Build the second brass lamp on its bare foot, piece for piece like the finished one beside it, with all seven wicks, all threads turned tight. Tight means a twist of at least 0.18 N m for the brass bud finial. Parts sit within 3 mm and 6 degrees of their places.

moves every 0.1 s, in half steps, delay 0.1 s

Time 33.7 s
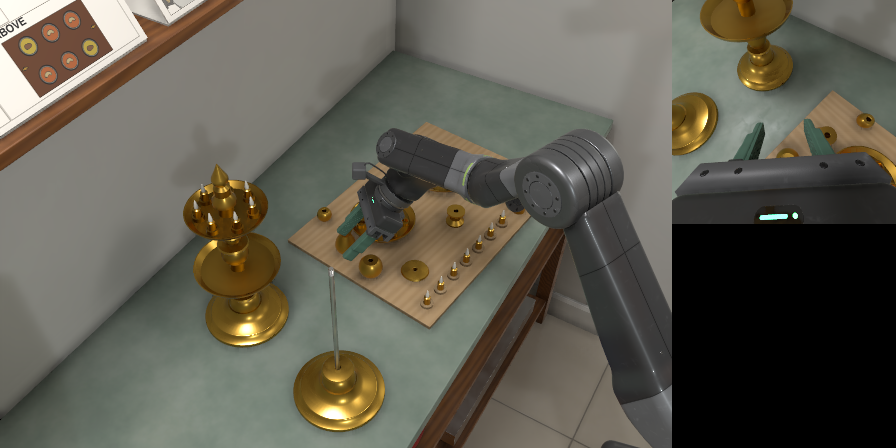C545 R493752487437577491487501599056e566656422

R498504556500516500500
R498514533500510500500
R498522517
R500516506502502500500
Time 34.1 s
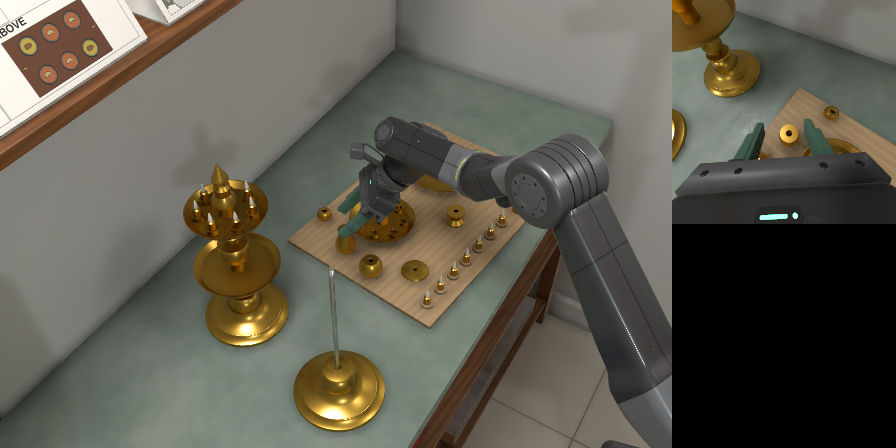C545 R492754501436577499499501600056e564662427

hold
hold
hold
R501522498
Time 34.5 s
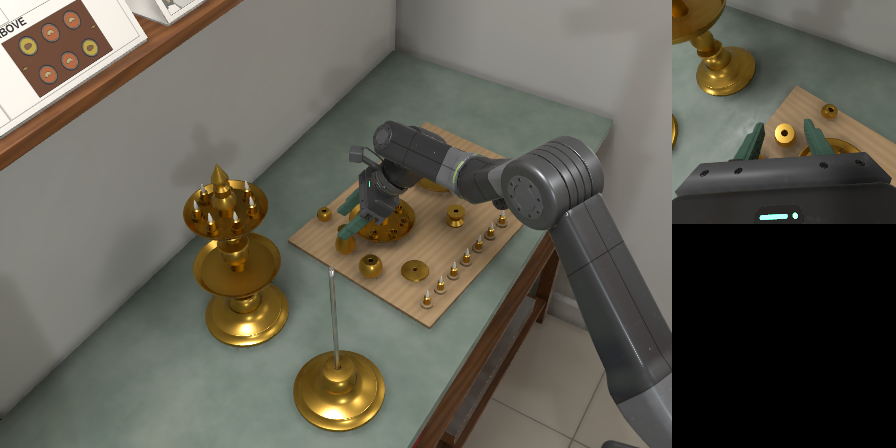C545 R492756502436577500500500600056e564664428

R501546498
R501558498
R501554496
R501540496
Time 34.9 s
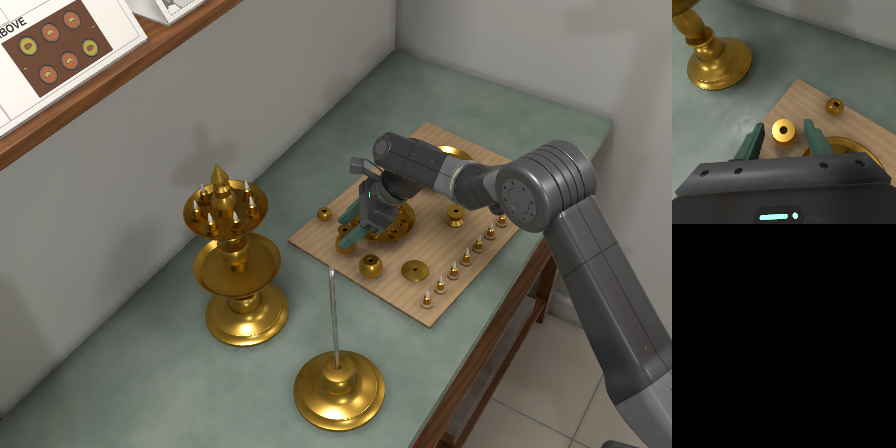C545 R492765502436577500500500600056e562668431

R501524498
R501510498
R501502498
hold
